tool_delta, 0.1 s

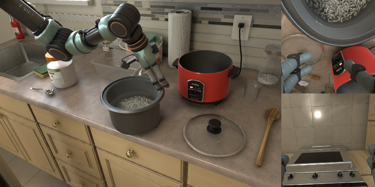R -195 291 -21, 0 100 0, 49 0 87, 126, tips 0 -75 146, 12 74 147, -12 74 147. L 32 384 638, 39 91 16, -11 -13 99, 52, tips 0 35 145, 12 -34 147, -12 -34 147. Camera 580, -5 56 82, 100 9 0

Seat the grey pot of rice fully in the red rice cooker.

R500500500500500500500 L531500486499500518501t500501500i500501500m500501500
